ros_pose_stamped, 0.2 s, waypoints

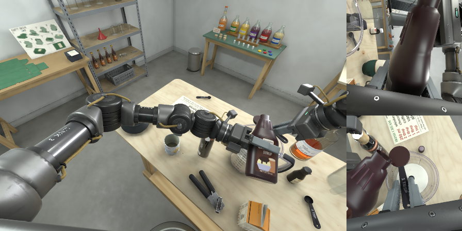R 450 -308 286, 32 35 -88, 72 -70 -2, 17. L 365 -257 291, -38 -92 -6, -31 7 95, 52. Base. Head 5 49. Camera 129 6 693, 66 6 -75, 9 -100 0
right_pose: {position: {x: 0.4501, y: -0.3082, z: 0.2861}, orientation: {x: -0.894, y: -0.375, z: -0.220, w: 0.104}}
right_gripper: {position: 0.0167}
left_pose: {position: {x: 0.3653, y: -0.2567, z: 0.2905}, orientation: {x: 0.682, y: -0.252, z: -0.023, w: 0.687}}
left_gripper: {position: 0.0522}
base: {forward: 0.0000, left: 0.0000, turn_left: 0.000}
head: {pan: 0.086, tilt: 0.849}

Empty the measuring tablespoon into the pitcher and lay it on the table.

right_pose: {position: {x: 0.4501, y: -0.3084, z: 0.2860}, orientation: {x: -0.898, y: -0.360, z: -0.196, w: 0.160}}
right_gripper: {position: 0.0132}
left_pose: {position: {x: 0.3614, y: -0.2552, z: 0.2897}, orientation: {x: 0.670, y: -0.305, z: 0.038, w: 0.676}}
left_gripper: {position: 0.0476}
